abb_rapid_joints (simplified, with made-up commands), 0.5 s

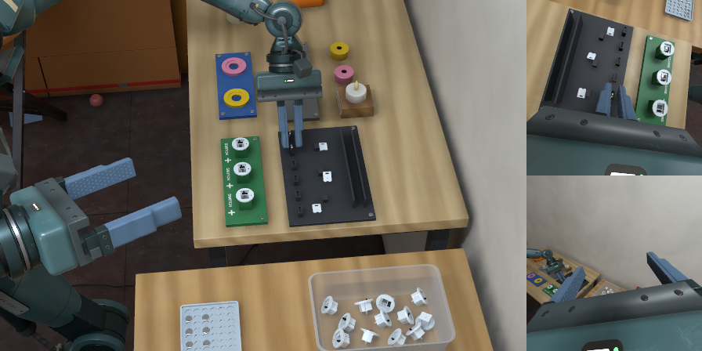R joints 55 74 -11 140 -104 50 15, 401 -185 1280, 81 58 -7, 56 -74 37, 110. L joints 77 60 -96 75 -55 61 -80, 515 315 843, 10 -57 -82, -99 -17 0, 12. Torso joints 375. Base. Camera 592 -748 1946, -8 66 -75, 100 9 -3
T_ROB_R: MoveAbsJ [54.9,74.1,-10.8,140.1,-104.3,50.1,14.6], v10, fine, tool0;
T_ROB_R: g_MoveTo 110.0;
T_ROB_L: MoveAbsJ [76.6,60.5,-95.6,75.1,-55.3,60.7,-80.2], v10, fine, tool0;
T_ROB_L: g_MoveTo 11.9;
Set_torso [374.9];
Set_base [0.0,0.0,0.0];

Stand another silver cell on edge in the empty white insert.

T_ROB_L: MoveAbsJ [76.2,59.9,-95.8,74.4,-55.6,60.5,-80.3], v10, fine, tool0;
T_ROB_L: g_MoveTo 0.0;
Set_base [-0.2,0.2,0.0];
